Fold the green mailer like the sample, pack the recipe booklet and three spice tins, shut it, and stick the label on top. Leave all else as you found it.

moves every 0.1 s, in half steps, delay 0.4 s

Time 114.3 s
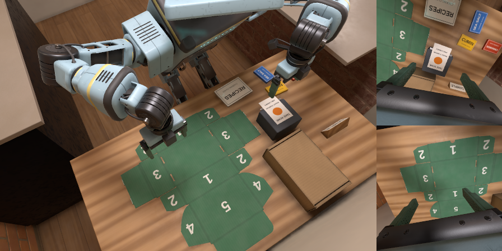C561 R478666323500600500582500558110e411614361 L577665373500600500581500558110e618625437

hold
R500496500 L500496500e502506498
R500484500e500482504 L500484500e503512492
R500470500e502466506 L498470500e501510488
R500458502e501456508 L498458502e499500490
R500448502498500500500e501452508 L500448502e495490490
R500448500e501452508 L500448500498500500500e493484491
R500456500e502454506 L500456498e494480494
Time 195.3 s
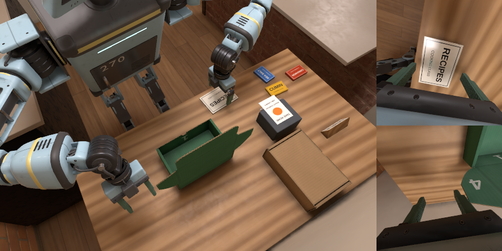C561 R459677283526591467580500560070e369620295 L526711398500600500556500417110e568629457

hold
L500506500501500501486
hold
hold
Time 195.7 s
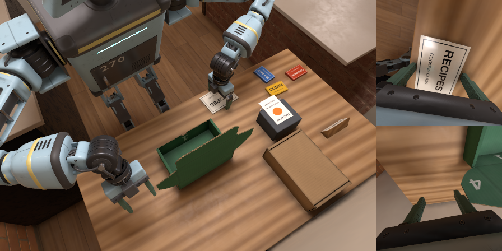C561 R459677283526591466580500560070e369620295 L526718398501600500556499417109e568630455

hold
L500498500
L500484500501500501494
L500464497
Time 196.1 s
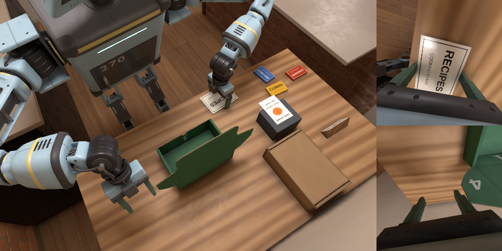C561 R459677283526591467580499560070e369620295 L526718398501600499556499417099e568630454

L502448496
L502448496
L503458497
L501474499
L500488500
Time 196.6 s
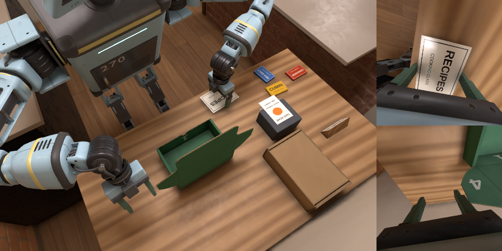C561 R459677283526591467580500560070e369620295 L526713398500600500556500417099e568628456

hold
hold
hold
L503484483
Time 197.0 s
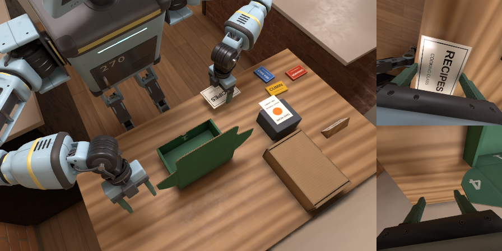C561 R459677283526591467580499560070e369620295 L527705397500600500556500417099e568625458

L508466465
L512450445e501470458
L509444431
L493450416500502500500
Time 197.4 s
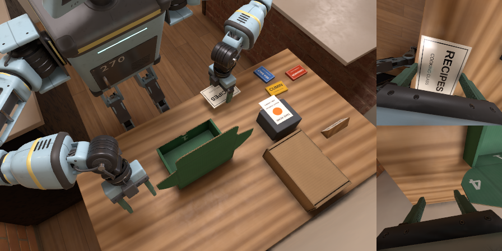C561 R459677283526591466580500560070e369620295 L527703396500600500556500417099e568625457

L472468408
L454484401500502500500
L443496398500504500500e470490374
L438500396e462494380
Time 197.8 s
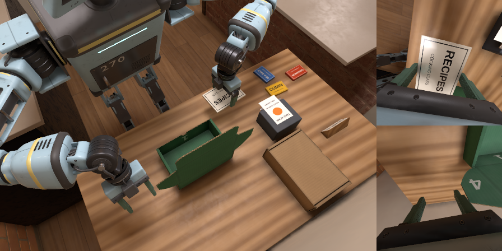C561 R459677283526591466580500560070e369620295 L527691379500600500555500417099e568619445

L436500396499502499500e453500385
L436500396497502500500e444506391
L437504397497504500500e441512402
L445512406e439514414
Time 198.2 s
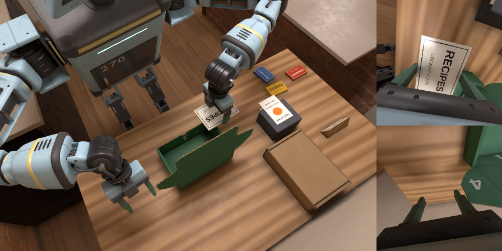C561 R459677283525591467580500560070e369620295 L517690360500600501554501416099e562617418

L454530425500502500500e444522432
L472558452e461536455
L488584478e478548477
L499588496e489550491
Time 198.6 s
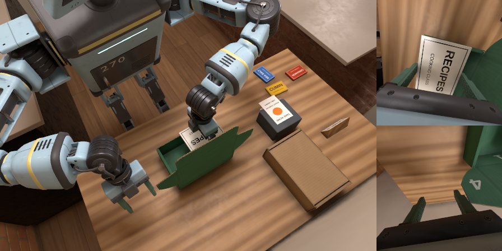C561 R459677283526591466580500560070e369620295 L503691338500600500552500415099e549619396

L501578501e493544498
L501560501e493534498
L501544501e496524498
L503522500
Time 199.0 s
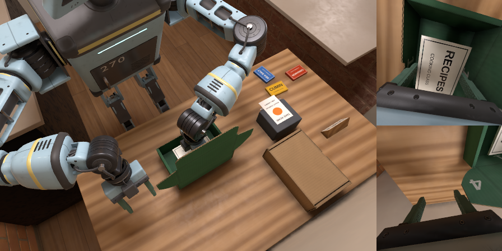C561 R459677283526591467580500560070e369620295 L499707331500600501552501414099e542628389

L501508501
hold
hold
L500502500500500500510
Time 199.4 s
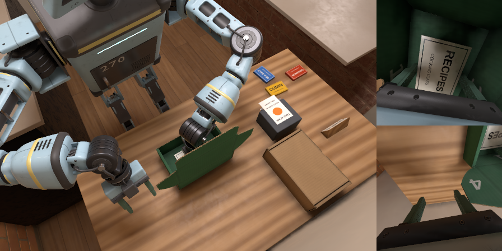C561 R459677283526591467580500560070e369620295 L499717331500600500552500414099e541634389

L500502500500500500508
L500502500501500501500
hold
L500498503
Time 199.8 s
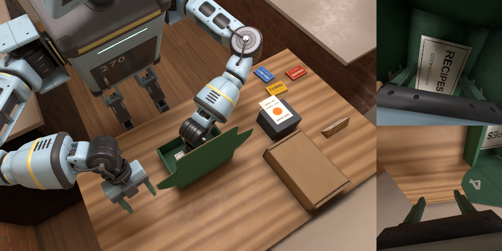C561 R459677283526591466580500560070e369620295 L499717331501600500552499414107e541634389

L500480503
L500452500
L501418499
L504398502500498500500e515440513
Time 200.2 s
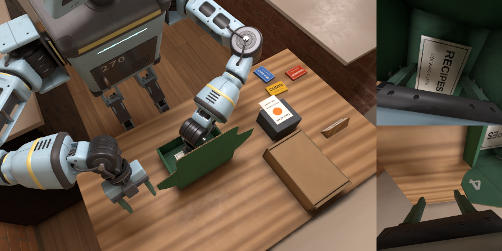C561 R459677283526591467580499560070e369620295 L499716331500600500552500414107e541634389

L522404518500490500500e526438528
L545426537500480500500
L573462561501466501500
L595488578501456501500
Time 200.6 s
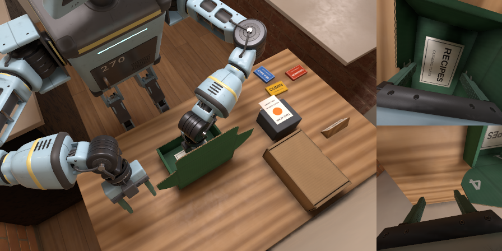C561 R459677283526591467580499560070e369620295 L499700331500600500552500415107e544625391

L605502588501452499500e563494605
L605502588501452499500e553490609
L603502587500452500500e545496619
L605502586500452500500e536502620
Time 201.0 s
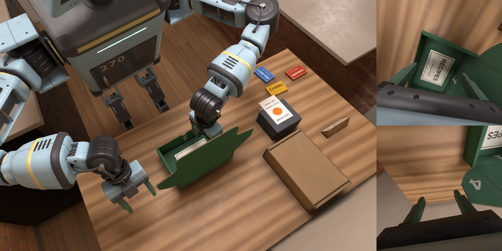C561 R459677283526591467580499560070e369619295 L514690344500600500571500429107e556619406

L606502587503452500500e524504617
L603502587503452500500e514506615
L603500587501452499500e506508615
L605502588501452499500e498510606
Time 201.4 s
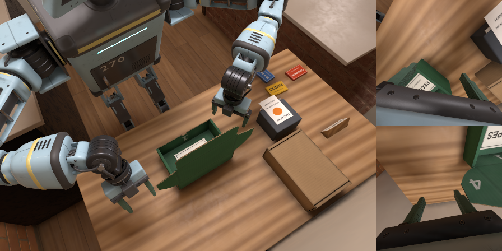C561 R459677283526591466580499560070e369620295 L537691363500600499592500460107e566618432

L606502587500452500500e491510599
L607500586500452500500e486510593
L605502586501452499500e485508574
L600506584501454499500
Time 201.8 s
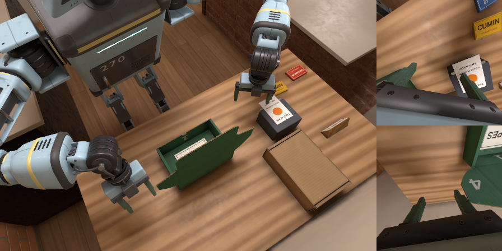C561 R459677283526591467580499560070e369620295 L560691382500600500600500495107e568620457

L585516571501462499500
L565528555501470499500
L534542528501484499500
L512544508
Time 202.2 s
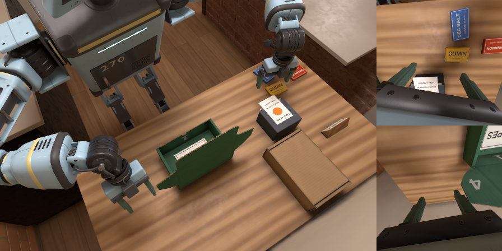C561 R459677283526591467580500560070e369620295 L582692401500600500595500531107e564622475

L501528499
hold
L499500499
hold
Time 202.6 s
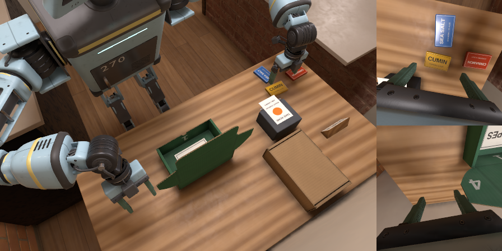C561 R459677283526591466580500560070e369620295 L591700409500600500590500544107e563624477

L499504499
L499526496
L497548494
L496556493
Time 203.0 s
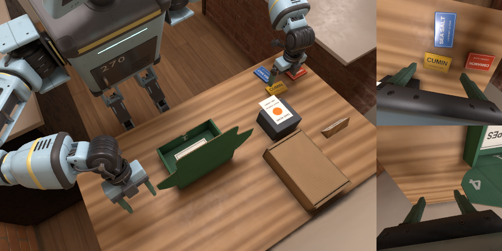C561 R459677283526591466580500560070e369620295 L591701409500600500590500544107e563624477

L496552496
L499546499
L500536500
L500520500
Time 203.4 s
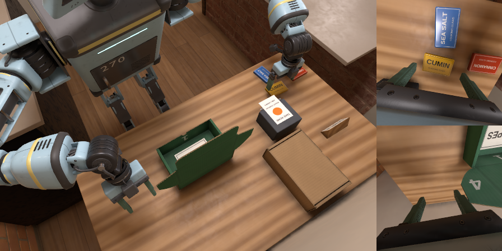C561 R459677283526591467580500560070e369620295 L591711407500600501590500544107e564626474

hold
hold
L500500500500500500473
hold
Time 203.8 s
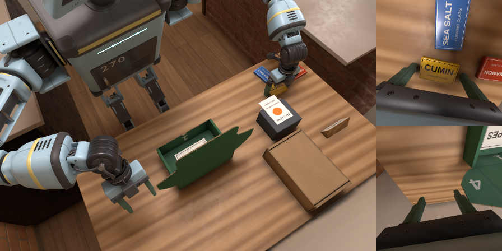C561 R459677283526591467580500560070e369620295 L591717407500600501590500544107e565628471

hold
hold
hold
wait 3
L500496500
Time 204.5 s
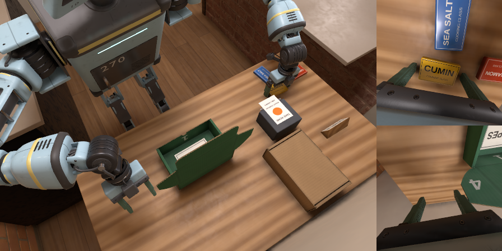C561 R459677283526591467580500560070e369620295 L591717407500600501590500544102e565628471

L500480500
L500462500500500500494e497484511
L500440500
L501422499
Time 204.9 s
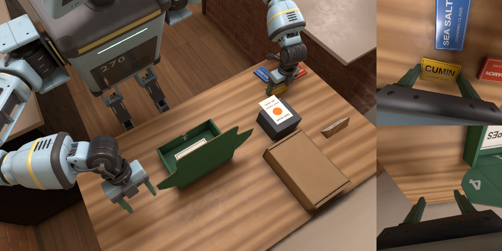C561 R459677283526591467580500560070e369620295 L591716407500600501590500544084e565628471

L500424500
L500436500
L500464500
L500488500
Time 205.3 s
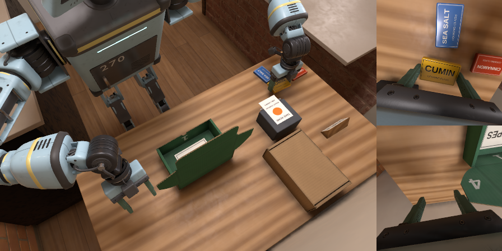C561 R459677283526591467580499560070e369619295 L591702407500600500590500544084e564624475

hold
hold
L484480485
L463464469500502500500
